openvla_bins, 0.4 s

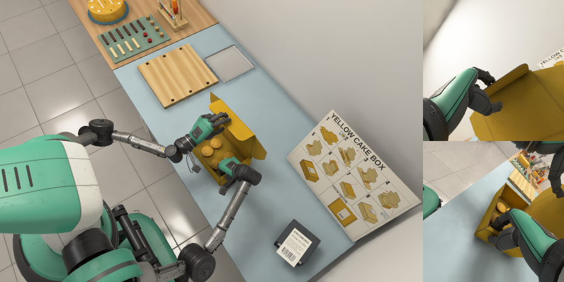R 58 145 1227, 1 48 88, -60 -69 39, 3, tips 14 37 124, 22 56 125, 5 56 125, -10 43 56, -22 41 51. L 48 -64 1145, 74 -28 61, -31 65 69, 42, tips 15 -19 125, 24 -75 126, 6 -75 125, -10 -40 66, -22 -39 60. Base. Camera 1965, -1 -48 -88

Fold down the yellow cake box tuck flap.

128 126 124 128 128 128 18 126 100 142 130 143 135 128 142 135 128 128 128 128 128 128 85 135 126 131 119 152 132 128 131 128 128 124 127 129 124 128 128 128 128 128 128 128 128 128 128
